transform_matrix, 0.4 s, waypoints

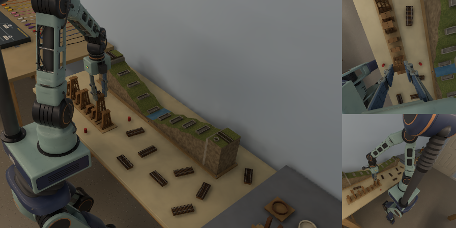R 322 193 156, 1 0 -100, 100 1 1, 34. Base. Camera -370 -1013 1112, 54 58 -61, 76 -65 6
matrix: -0.006 1.000 0.008 0.322 1.000 0.006 0.003 0.193 0.003 0.009 -1.000 0.156; gripper: 0.034
base: 0.000 0.000 0.000

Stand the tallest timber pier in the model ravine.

matrix: -0.006 1.000 0.006 0.427 1.000 0.006 0.002 0.147 0.002 0.007 -1.000 0.185; gripper: 0.000
